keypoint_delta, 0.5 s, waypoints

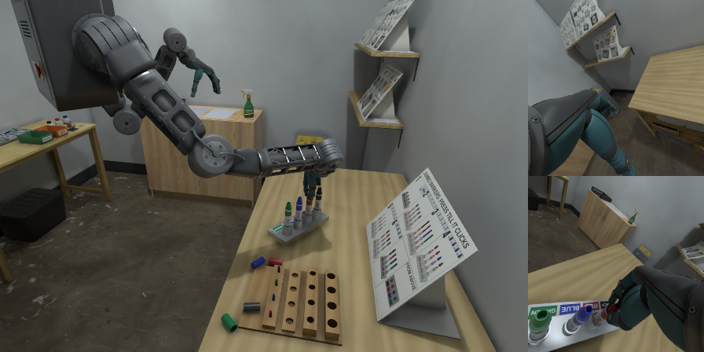R 173 531 930, 1 100 0, -10 0 100, 12, tips 16 30 124, 24 58 125, 5 57 123, -10 43 56. L -230 248 1249, 0 100 0, -76 0 -65, 96, tips 15 12 123, 21 -106 124, 4 -106 125, -13 -107 122. Camera 669, 1 44 90, 100 -2 0

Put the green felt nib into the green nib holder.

R500492501501500485499500511t500496500i500510501m501509502r500497509 L500500500500501500500501500
